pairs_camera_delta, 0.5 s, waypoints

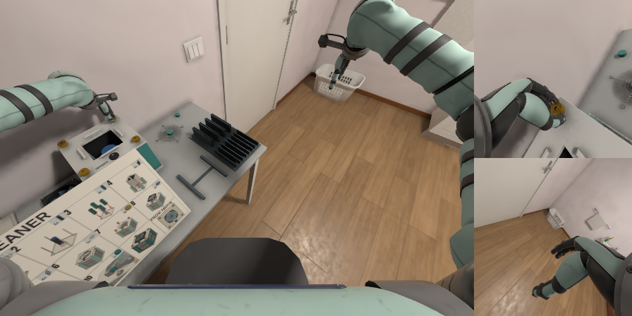R 322 -257 539, 0 60 80, 54 -67 50, 69, tips 12 -2 104, 18 80 105, 3 80 105. L -490 -160 638, 0 57 82, 53 70 -48, 21, tips 13 -22 104, 17 -56 105, 4 -54 105. Base. Head 0 52. Camera 622, 0 -57 -82

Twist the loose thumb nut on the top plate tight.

R: position x=+0 y=+0 z=+0 rotation rx=-0.2 ry=+0.1 rz=+0.0 grip=+1 thumb thumb_x=+0 thumb_y=+0 thumb_z=+0 index index_x=+0 index_y=+1 index_z=+0 middle middle_x=+0 middle_y=+1 middle_z=+0 | L: position x=+1 y=+0 z=+0 rotation rx=-0.2 ry=+0.5 rz=+0.0 grip=-19 thumb thumb_x=+2 thumb_y=-27 thumb_z=-9 index index_x=+0 index_y=+18 index_z=-6 middle middle_x=+0 middle_y=+7 middle_z=-3 | base forward=+0 left=+0 turn_left=+0.0 | head pan=+0.0 tilt=-0.1
